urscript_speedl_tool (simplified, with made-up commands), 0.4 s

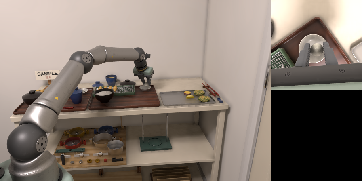R 49 456 1271, 21 88 42, 89 0 -46, 27. Base. Camera 1333, -1 37 93, 100 4 0

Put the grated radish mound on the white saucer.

speedl(in_tool([-0.024, -0.026, 0.054, 0.00, 0.00, 0.00]), a=5)
rq_move(194)
set_base([0.000, 0.000, 0.000])
